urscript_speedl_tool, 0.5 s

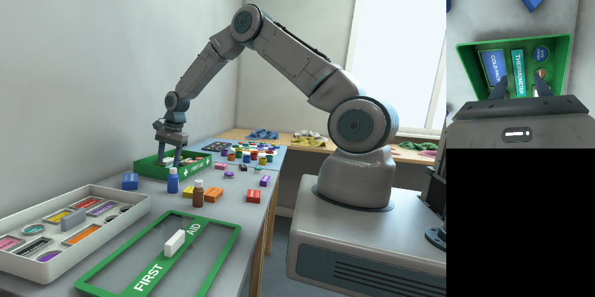R -190 251 907, -14 99 5, -92 -15 36, 56. Base. Camera 1097, 1 20 98, 100 -6 0

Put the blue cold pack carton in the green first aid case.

speedl(in_tool([0.198, 0.041, -0.042, 0.18, 0.07, -0.88]), a=5)
rq_move(115)
set_base([0.000, 0.000, 0.000])
